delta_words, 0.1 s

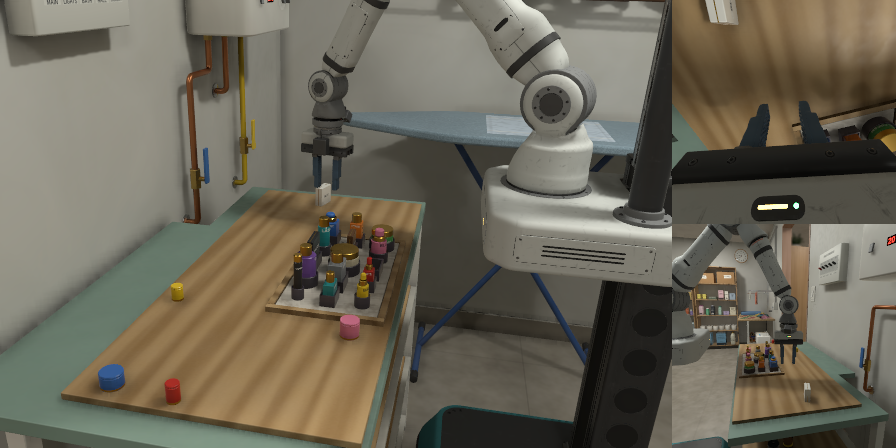R -11 434 1356, 0 100 -1, 92 -1 -40, 34. Base. Camera 544, 1 37 93, 100 -2 0

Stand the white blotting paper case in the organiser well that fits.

R left 4 down 7 away 58 cw 2 B500500500
